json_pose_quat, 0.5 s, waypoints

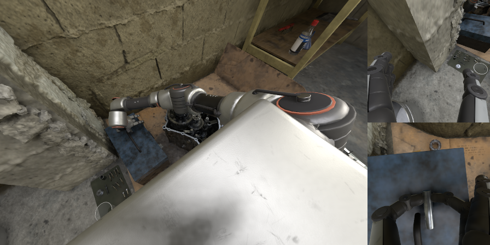R 657 -18 189, 42 -7 -90, -1 -100 8, 9, tips 0 -17 128, 23 88 140, 0 10 130, -23 88 140. L 472 580 503, 59 -54 -60, -79 -55 -28, 126, tips 0 76 145, 23 -74 147, 0 -74 147, -23 -74 147. Base. Camera 105 -42 923, 42 -32 -85, -61 -79 0
{"right": {"position": [0.657, -0.018, 0.189], "rotation": [0.039, 0.976, 0.004, 0.216], "gripper": 0.009, "thumb": [0.000, -0.017, 0.128], "index": [0.023, 0.088, 0.140], "middle": [0.000, 0.010, 0.130], "ring": [-0.023, 0.088, 0.140]}, "left": {"position": [0.472, 0.580, 0.503], "rotation": [0.087, 0.764, -0.466, 0.438], "gripper": 0.126, "thumb": [0.000, 0.076, 0.145], "index": [0.023, -0.074, 0.147], "middle": [0.000, -0.074, 0.147], "ring": [-0.023, -0.074, 0.147]}, "base": [0.000, 0.000, 0.000]}

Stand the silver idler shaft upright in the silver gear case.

{"right": {"position": [0.659, -0.022, 0.231], "rotation": [0.039, 0.975, 0.004, 0.217], "gripper": 0.000, "thumb": [0.000, -0.008, 0.124], "index": [0.023, 0.081, 0.144], "middle": [0.000, -0.003, 0.122], "ring": [-0.023, 0.087, 0.141]}}
